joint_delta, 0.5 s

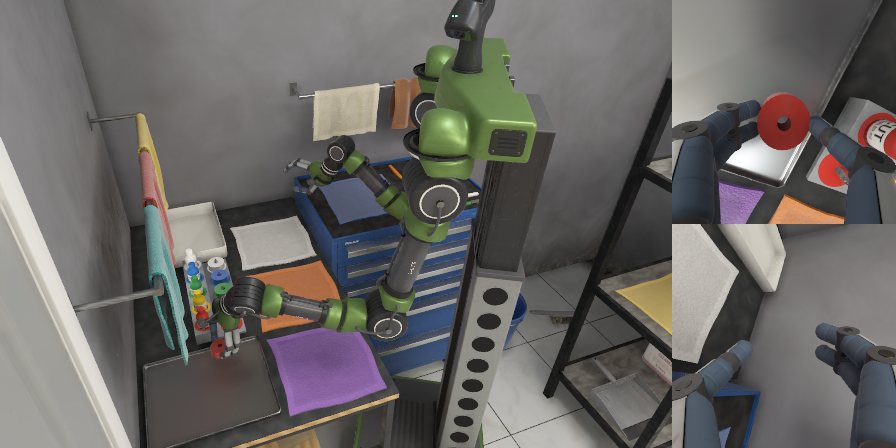R joints 16 -6 134 2 -100 -3, 538 -338 231, 91 -19 -37, 37 -8 93, 60, tips 0 -39 146, 12 38 147, -12 38 147. L joints 12 6 103 27 -71 123, 590 294 70, 21 14 -97, 77 -64 8, 44, tips 0 31 146, 12 -30 147, -12 -30 146. Torso joints 713. Base. Camera 134 1126 1104, 14 -81 -58, -99 -17 0

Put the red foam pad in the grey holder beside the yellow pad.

R500500500500500500499t500500501i500500500m500500500 L510491533611361339498t500499500i500501500m500501500 B500500500
